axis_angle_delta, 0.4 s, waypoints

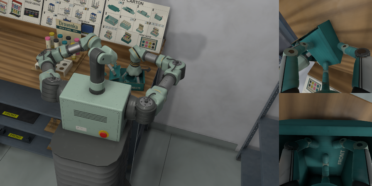R 525 -75 2, 1 0 -100, -96 28 -1, 37, tips 0 -26 133, 23 13 132, -23 13 132. L 495 58 85, 11 -48 -87, -19 85 -49, 73, tips 0 45 146, 38 -21 146, -38 -21 146. Base. Camera -884 -283 1232, 73 8 -68, 20 -97 11

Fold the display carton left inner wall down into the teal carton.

right position: -0.1 -0.1 -0.9; rotation: 0.36 0.64 0.68 0.1; gripper: 4.4; thumb: 0.0 0.0 0.0; index: 0.3 0.2 0.5; middle: -0.4 0.3 0.3
left position: 0.5 -1.7 -3.0; rotation: 0.98 0.21 0.00 15.2; gripper: 7.2; thumb: 0.0 -0.2 -0.1; index: -0.1 -0.1 0.0; middle: 0.1 -0.1 0.0
base: 0.0 0.0 0.0
